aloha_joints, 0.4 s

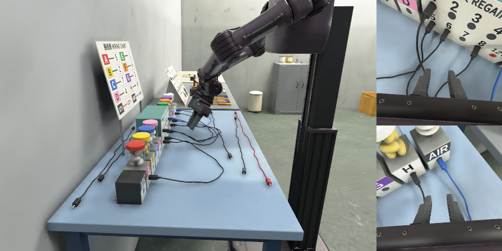R joints 1 58 -31 92 -20 -42 -87, 492 -420 79, 50 -23 -84, -43 -90 -1, 28. L joints 60 5 -105 76 -68 -57 7, 469 10 83, 50 21 -84, 42 -91 3, 32. Torso joints 915. Base. Camera 407 1150 462, 6 -95 -31, -100 -6 0
[1.054, 0.083, -1.827, 1.322, -1.186, -1.002, 0.115, 0.29, 0.019, 1.015, -0.544, 1.612, -0.355, -0.739, -1.517, 0.25, 0.915, 0.000, 0.000, 0.000]

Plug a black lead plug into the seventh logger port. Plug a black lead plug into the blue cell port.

[1.094, 0.001, -1.955, 1.353, -1.461, -0.883, 0.732, 0.29, -0.082, 0.990, -0.464, 1.675, -0.350, -0.941, -1.299, 0.25, 0.915, 0.000, 0.000, 0.000]
